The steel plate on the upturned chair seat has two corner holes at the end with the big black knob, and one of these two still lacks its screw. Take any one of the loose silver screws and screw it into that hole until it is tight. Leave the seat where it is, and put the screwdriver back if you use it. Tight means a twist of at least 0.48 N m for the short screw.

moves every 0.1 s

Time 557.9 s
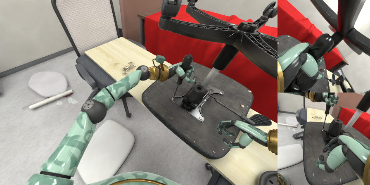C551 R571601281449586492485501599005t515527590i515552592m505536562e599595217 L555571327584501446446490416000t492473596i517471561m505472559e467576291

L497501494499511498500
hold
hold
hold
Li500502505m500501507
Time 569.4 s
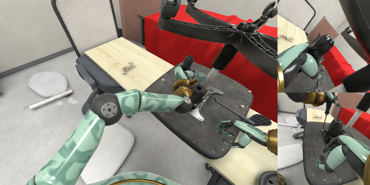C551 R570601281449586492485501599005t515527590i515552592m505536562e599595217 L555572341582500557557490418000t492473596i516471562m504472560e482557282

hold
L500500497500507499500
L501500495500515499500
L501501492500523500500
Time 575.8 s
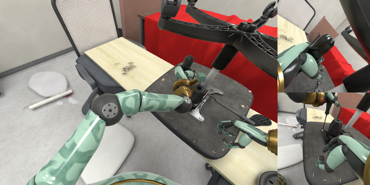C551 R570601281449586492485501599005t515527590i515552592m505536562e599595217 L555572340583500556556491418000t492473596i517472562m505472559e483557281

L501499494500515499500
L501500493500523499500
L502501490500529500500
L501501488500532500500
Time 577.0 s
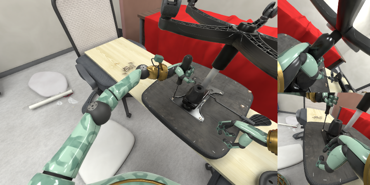C551 R570601281449586492485501599005t515527590i515552592m505536562e599595217 L554572327582501443444490418000t492473596i517471562m505472560e470577290

L499501496499504499500
hold
hold
L500500497i500502505m500501507
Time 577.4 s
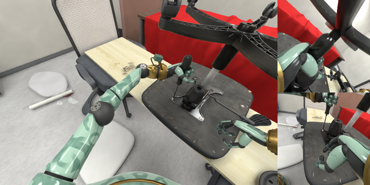C551 R570601281449586492485501599005t515527590i515552592m505536562e599595217 L554572327580501441441490420000t492473596i517471562m505472560e473576289

Li500501506m500500509
Li500501506m500498511
Li500500507m500497511
Li500501506m500501506
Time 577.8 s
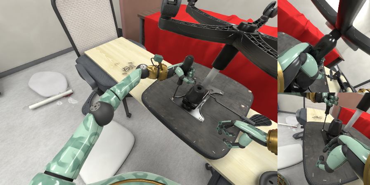C551 R570601281449586492485501599005t515527590i515552592m505536562e599595217 L554572326580500440441490420000t492473596i517473569m505471571e472577289

Lm500503500
Li499501501m500502497
Li499501499
Lm500499499
Li500500499
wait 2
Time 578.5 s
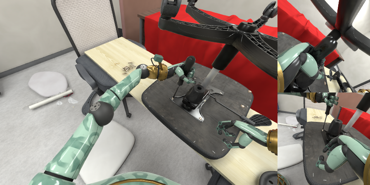C551 R570601281449586492485501599005t515527590i515552592m505536562e599595217 L554572326580500440441490420000t492473596i516474572m505473571e472577289

hold
L498500497
hold
L497500496
hold
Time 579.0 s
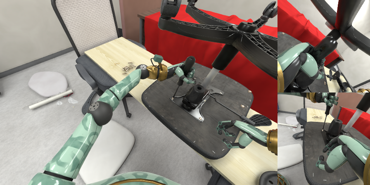C551 R570601281449586492485501599005t515527590i515552592m505536562e599595217 L554572326580500440441490420000t492473596i516474572m505473571e471577289

hold
hold
L501499501501491500500
L502499504501481500500
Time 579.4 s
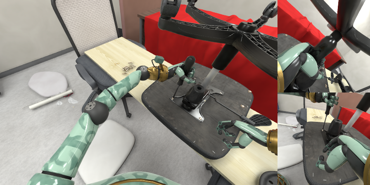C551 R570601281449586492485501599005t515527590i515552592m505536562e599595217 L555572327586501449449490415000t492473596i516474572m505473571e468577290

L502498505500473500500
L504497506500467500500
L504497507500463499500e510442490
L500499512500460499500
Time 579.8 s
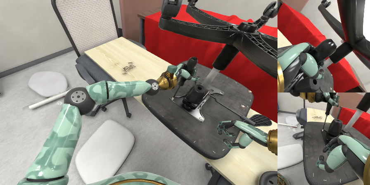C551 R570601281449586492485501599005t515527590i515552592m505536562e599595217 L558571332600500496496490401000t492473596i516474572m505473571e463562290

L496501515500458500500
L495500514501458500500e545489480
L495501510501465501500e537509488
L496502506499474501500e527519494
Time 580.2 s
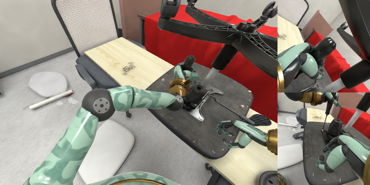C551 R570601281449586492485501599005t515527590i515552592m505536562e599595217 L555571340587500550549491414000t492473596i516474572m505473571e478554283

L497501502499485500500e517516497
hold
L499499499500499500500
hold
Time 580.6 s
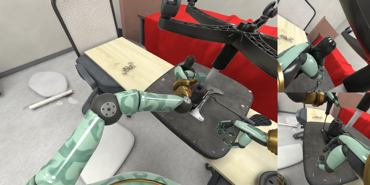C551 R570601281449586492485501599005t515527590i515552592m505536562e599595217 L555571341582500557557491419000t492473596i516474572m505473571e482558282

L499500498
hold
hold
Li500499494m499501491
hold
